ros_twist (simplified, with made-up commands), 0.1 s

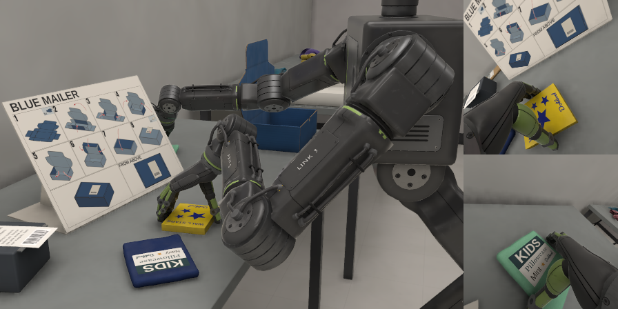R 642 -486 3, 17 6 -98, 38 -92 1, 96, tips 15 -34 108, 21 128 109, 4 128 110, -12 129 106, -30 122 87. L 423 -10 13, 2 0 -100, -99 13 -1, 96, tips 15 13 123, 21 -105 124, 5 -106 125, -12 -107 122, -27 -101 104. Base. Camera 209 983 466, 12 -95 -30, -99 -12 -1

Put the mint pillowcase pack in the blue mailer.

right_twist: {linear: {x: 0.001, y: -0.001, z: -0.009}, angular: {x: 0.00, y: 0.00, z: 0.00}}
right_gripper: {position: 0.096}
right_thumb: {thumb_x: 0.000, thumb_y: 0.000, thumb_z: 0.000}
right_index: {index_x: 0.000, index_y: 0.000, index_z: 0.000}
right_middle: {middle_x: 0.000, middle_y: 0.000, middle_z: 0.000}
right_ring: {ring_x: 0.000, ring_y: 0.000, ring_z: 0.000}
right_little: {little_x: 0.000, little_y: 0.000, little_z: 0.000}
left_twist: {linear: {x: 0.000, y: 0.000, z: 0.000}, angular: {x: 0.00, y: 0.00, z: 0.00}}
left_gripper: {position: 0.096}
left_thumb: {thumb_x: 0.000, thumb_y: 0.000, thumb_z: 0.000}
left_index: {index_x: 0.000, index_y: 0.000, index_z: 0.000}
left_middle: {middle_x: 0.000, middle_y: 0.000, middle_z: 0.000}
left_ring: {ring_x: 0.000, ring_y: 0.000, ring_z: 0.000}
left_little: {little_x: 0.000, little_y: 0.000, little_z: 0.000}
cmd_vel: {linear: {x: 0.000, y: 0.000}, angular: {z: 0.00}}
